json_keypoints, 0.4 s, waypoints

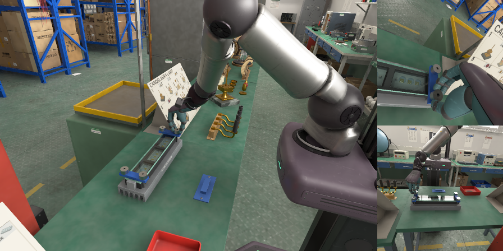R 519 -150 915, 0 0 -100, 92 -40 0, 17, tips 14 30 124, 24 62 125, 6 62 125, -10 43 56, -22 42 51. Base. Camera 258 587 1376, 24 -84 -49, -95 -30 4
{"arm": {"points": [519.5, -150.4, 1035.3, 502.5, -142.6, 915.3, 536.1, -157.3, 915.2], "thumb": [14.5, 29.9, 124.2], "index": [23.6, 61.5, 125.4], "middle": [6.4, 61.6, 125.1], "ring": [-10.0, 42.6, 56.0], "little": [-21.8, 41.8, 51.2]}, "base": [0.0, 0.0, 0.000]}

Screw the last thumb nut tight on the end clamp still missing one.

{"arm": {"points": [520.2, -150.0, 1035.3, 510.5, -144.9, 915.3, 529.9, -155.8, 915.3], "thumb": [17.0, 47.6, 118.5], "index": [22.1, 53.2, 122.5], "middle": [5.7, 54.7, 122.3], "ring": [-10.5, 42.1, 56.5], "little": [-21.3, 41.2, 51.3]}, "base": [0.4, 0.2, 0.000]}
